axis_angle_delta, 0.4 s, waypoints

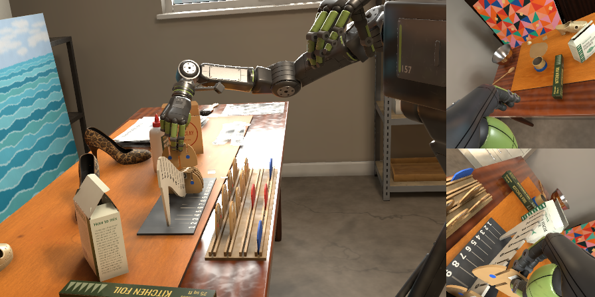R 575 -434 181, 21 -4 -98, 50 87 8, 0, tips 14 38 124, 24 52 126, 6 54 125, -10 43 56, -22 41 51. L 444 183 484, 0 0 -100, -100 0 0, 96, tips 15 12 123, 21 -106 124, 4 -106 125, -13 -107 122, -28 -104 102. Base. Camera 967 943 625, -34 -89 -31, -92 38 -8

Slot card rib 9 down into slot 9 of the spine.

right position: 0.1 0.2 -1.6; rotation: 0.40 -0.21 -0.89 4.8; gripper: 0.0; thumb: 0.2 1.1 -0.3; index: -0.2 -0.6 -0.2; middle: 0.0 -0.4 -0.2; ring: 0.0 0.0 0.0; little: 0.1 -0.1 0.1
left position: 0.0 0.0 0.0; rotation: -0.68 -0.72 -0.14 0.1
base: 0.0 0.0 0.0
